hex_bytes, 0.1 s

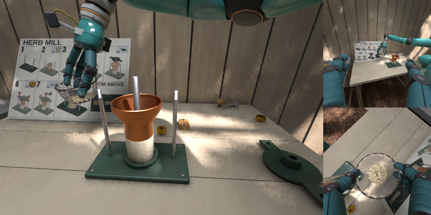R -203 85 335, -34 91 -24, -66 -5 75, 77, tips 0 -48 145, 12 46 147, -12 45 146. L -456 -142 -161, 35 10 93, 94 0 -35, 126, tips 0 75 145, 12 -74 147, -12 -74 147. Base. Head -26 23. Camera 234, 0 39 92, 100 0 0

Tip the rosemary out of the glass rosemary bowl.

774753720831797796825800800800800800800800800800800800800800800800000800800800800800800800800800800800800800800
